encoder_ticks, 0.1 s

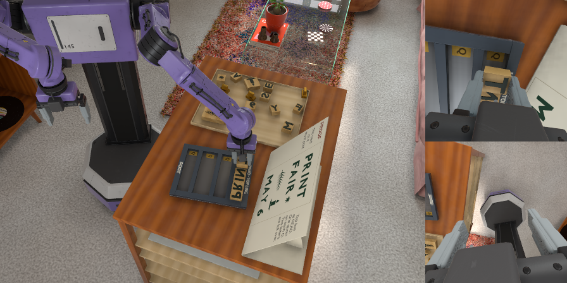R joints 133 10 60 83 107 96 -152, 489 -1 340, 0 0 -100, 0 -100 0, 94. L joints 109 -1 -45 87 74 -51 110, 477 521 60, 2 10 -99, 27 96 10, 39. Torso joints 722. Base. Camera 1226 341 1156, -61 6 -79, 8 100 1
3566,2158,2732,2989,3262,3138,321,94,3290,2040,1532,3043,2894,1465,3298,39,722,0,0,2048

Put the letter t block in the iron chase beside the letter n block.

3566,2159,2732,2991,3262,3138,321,94,3281,2041,1541,3043,2899,1481,3289,0,722,0,0,2048
